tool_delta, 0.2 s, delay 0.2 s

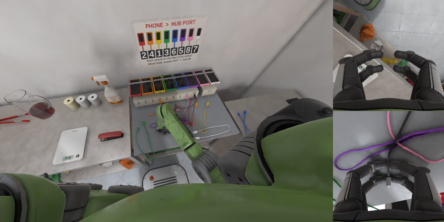R -8 743 301, 0 100 0, 99 0 -12, 1, tips 19 -10 131, 18 8 131, -18 13 131, -18 -13 131. L -571 637 -41, 0 100 0, -55 0 -84, 21, tips 18 18 131, 18 -18 130, -18 -19 130, -18 19 131. Base. Camera 740, 0 85 53, 100 0 0

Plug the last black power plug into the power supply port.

R506502474500500502499t499506497i500491495m500492496r500508496 L500500500500500500499t500499499i500500500m500500500r500500500
